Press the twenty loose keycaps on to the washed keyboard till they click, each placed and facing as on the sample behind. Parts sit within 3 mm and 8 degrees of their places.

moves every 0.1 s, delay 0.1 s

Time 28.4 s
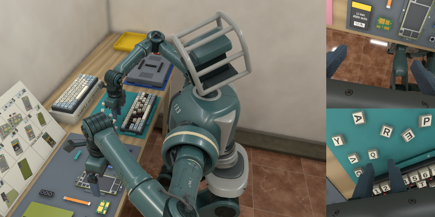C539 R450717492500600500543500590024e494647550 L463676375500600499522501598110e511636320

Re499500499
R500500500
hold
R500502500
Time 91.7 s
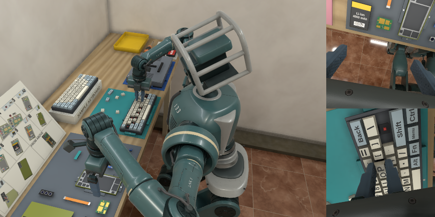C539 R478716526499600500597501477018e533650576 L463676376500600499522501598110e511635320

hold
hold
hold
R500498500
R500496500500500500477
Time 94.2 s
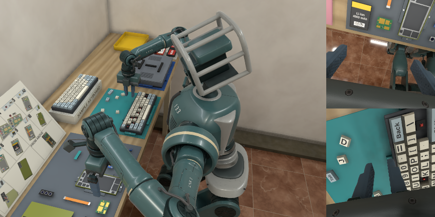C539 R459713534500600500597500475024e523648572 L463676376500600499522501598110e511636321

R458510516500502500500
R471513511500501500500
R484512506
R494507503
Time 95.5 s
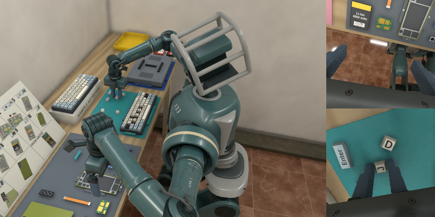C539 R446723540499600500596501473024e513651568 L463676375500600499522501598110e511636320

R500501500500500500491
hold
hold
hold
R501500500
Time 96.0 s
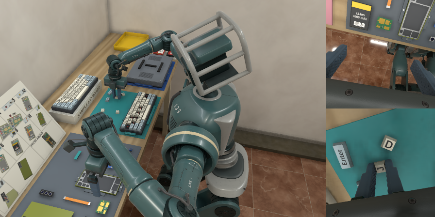C539 R446723540499600500596501473018e513651568 L463676375500600499522501598110e511636320

R502493499500500500496
R504485497
R512478490
R524478482500499500500
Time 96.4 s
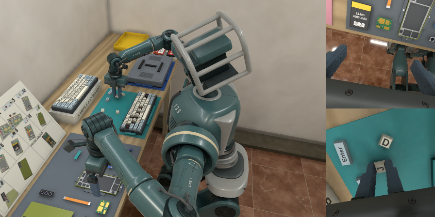C539 R448718538499600500596501473018e515649569 L463676376500600499522501598110e511636320

R534482474e516489506
R541489469500498499500e516491506
R544495467e513494505
R544499467500498499500e510497504
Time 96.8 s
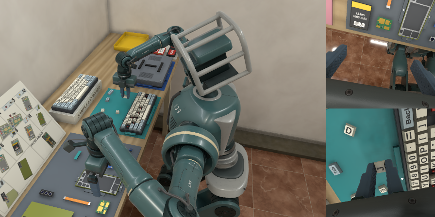C539 R464713525499600500597501475018e522646571 L463676375500600499522501598110e511636320

R541500469e507497503
R536501472499499500500e504498501
R525503480499499500500e501498500
R514505489
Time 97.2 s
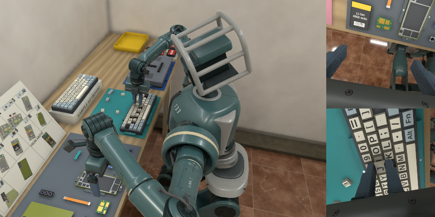C539 R478713514499600500597501477018e524645572 L463676375500600499522501598110e511636320

R505503496
hold
hold
R500503500
R500505499
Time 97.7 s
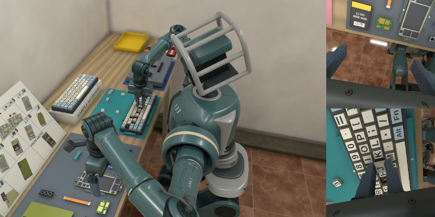C539 R479714513499600500597501477018e524645572 L463676376500600499522501598110e511636320

R500505500
R500502500500500500510
R500501500500500500505
R500500500
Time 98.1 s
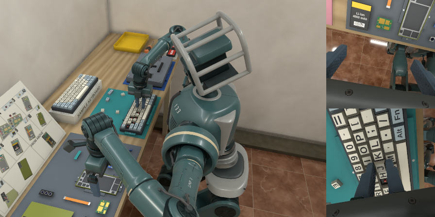C539 R479716512499600500597501477028e523646572 L463676376500600499522501598110e511636320

R500498500
R500496500500500500477
hold
hold
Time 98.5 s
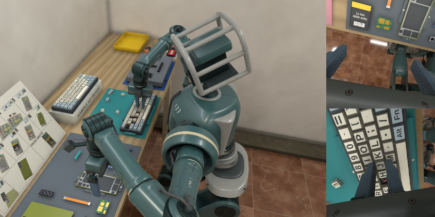C539 R479715512499600500597501477009e523645572 L463676376500600499522501598110e511636320

hold
hold
R500503500
R500507500
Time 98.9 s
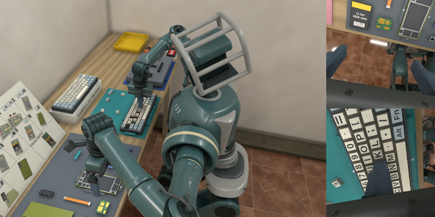C539 R479715512499600500597501477000e523645572 L463676376500600499522501598110e511636320

R500510500
R500512500
R500513500
hold
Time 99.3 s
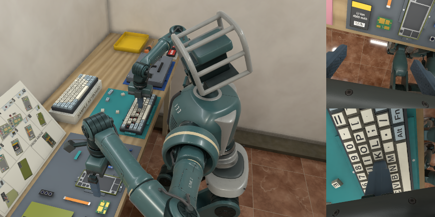C539 R479716512498600500597502477000e523646572 L463676375500600499522501598110e511636320

hold
R500503500
R500495501500500499524
R496492503
R490492508499501500500
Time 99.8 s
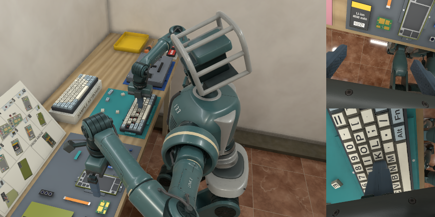C539 R479715513499600500597501477008e523646572 L463676376500600499522501598110e511636320

R476496519500502500500
R463498531500503500500e500499500
R453499538500503500500
R448499542500504500500
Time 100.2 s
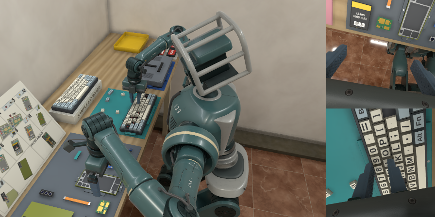C539 R468713523500600500597500474024e523646572 L463676376500600499522501598110e511636320

R446501544500504500500
R446501544500504501500
R450505541501503501500
R456510536501503501500e475506486
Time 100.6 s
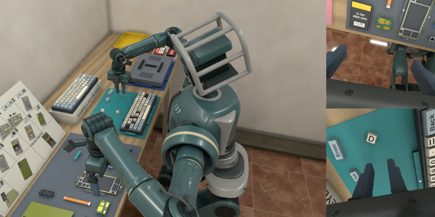C539 R447713541500600499595500469024e514648568 L463676376500600499522501598110e511636320

R469513525e482505489
R482511514
R493507505
hold
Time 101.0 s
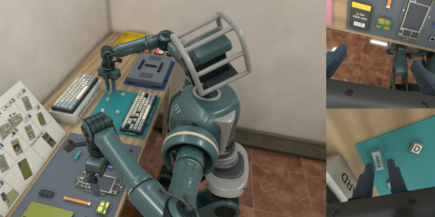C539 R436718551500600500594500467024e509650565 L463676376500600499522501598110e511636320

hold
hold
R500508500
R500515500
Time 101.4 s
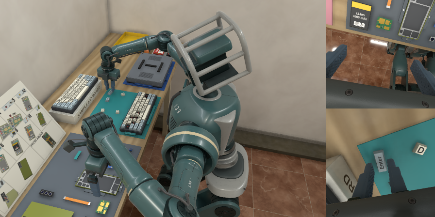C539 R436718551499600500594501467024e509651565 L463676376500600499522501598110e511636320

R500515500
R499509500
R500504500
R500502500500500500491
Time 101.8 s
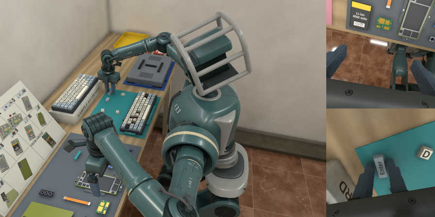C539 R435723551499600500594501467024e508653565 L463676376500600499522501598110e511636320

hold
R500501500
hold
R500500500
R502493499500500500497
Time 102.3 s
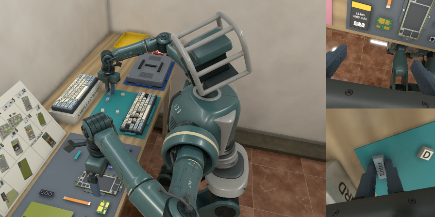C539 R436723551499600500594501467018e508653565 L463676376500600499522501598110e511636320

R506485499
R519478496500499500500
R534478493500498500500
R550483490500497500500
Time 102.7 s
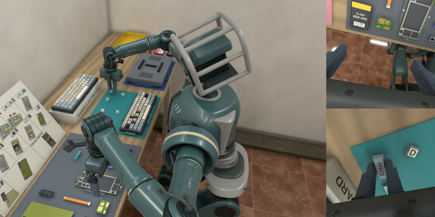C539 R443716549499600500595501468018e515650569 L463676376500600499522501598110e511636320

R560489488500496500500e547497522
R565494486500496499500e549502520
R564498486500496499500e549510518
R560501487500496499500e545514514
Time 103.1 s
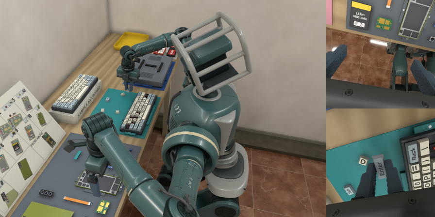C539 R469713543499600501597501474018e536651577 L463676375500600499522501598110e511636321

R554502489499497499500e541515510
R538503492499498499500
R521504495
R508504498500499499500
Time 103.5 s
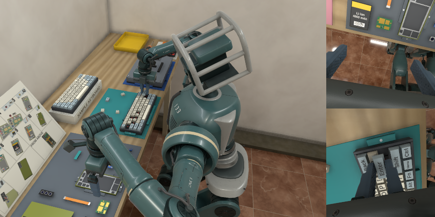C539 R485714539499600500597501477018e548656579 L463676376500600499522501598110e511636320

hold
hold
hold
R500503500
R500505501
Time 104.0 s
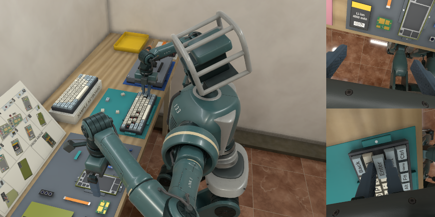C539 R485715539499600500597501478018e549656579 L463676376500600499522501598110e511636320

R500504501
R500502500500500500505
hold
hold
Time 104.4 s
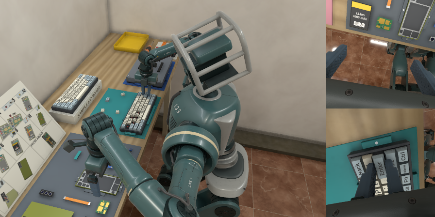C539 R485716539499600500597501478023e549656579 L463676376500600499522501598110e511636320

hold
hold
R500498500
R500496500500500500478
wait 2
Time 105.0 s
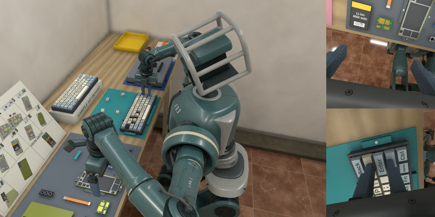C539 R485715539499600500597501478016e549656579 L463676376500600499522501598110e511636320

hold
hold
hold
hold
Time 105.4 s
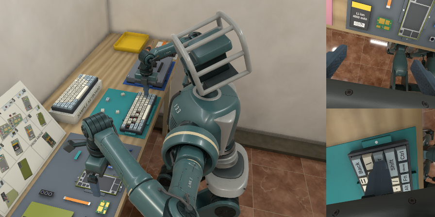C539 R485715539499600500597501478000e549656579 L463676376500600499522501598110e511636320

R500503500
R500507500
R500510500
R500512500
R500512500
